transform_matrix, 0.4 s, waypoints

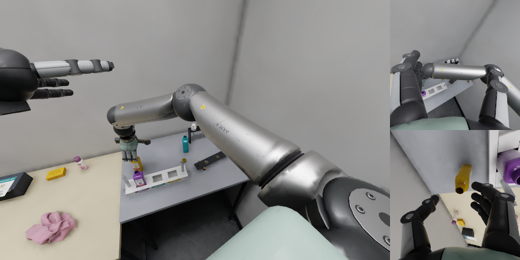R 726 -23 1018, 33 4 -94, -86 43 -28, 64, tips 0 -42 145, 23 40 146, 0 40 146, -23 40 147. L 514 6 1493, 57 -75 -32, -68 -66 33, 126, tips 0 76 145, 23 -74 147, 0 -74 147, -23 -74 147. Base. Camera 128 -42 1610, 64 -39 -66, -52 -86 0
right matrix: -0.392 -0.860 0.327 0.726 -0.904 0.427 0.038 -0.023 -0.172 -0.281 -0.944 1.018; gripper: 0.064; thumb: 0.000 -0.042 0.145; index: 0.023 0.040 0.146; middle: 0.000 0.040 0.146; ring: -0.023 0.040 0.147
left matrix: 0.459 -0.679 0.573 0.514 -0.034 -0.658 -0.752 0.006 0.888 0.326 -0.325 1.493; gripper: 0.126; thumb: 0.000 0.076 0.145; index: 0.023 -0.074 0.147; middle: 0.000 -0.074 0.147; ring: -0.023 -0.074 0.147
base: 0.000 0.000 0.000

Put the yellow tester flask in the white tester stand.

right matrix: -0.398 -0.855 0.333 0.727 -0.901 0.432 0.030 -0.016 -0.169 -0.288 -0.942 0.969; gripper: 0.051; thumb: 0.000 -0.035 0.144; index: 0.023 0.034 0.147; middle: 0.000 0.035 0.146; ring: -0.023 0.035 0.147
left matrix: 0.458 -0.679 0.573 0.514 -0.035 -0.658 -0.752 0.006 0.888 0.325 -0.325 1.493
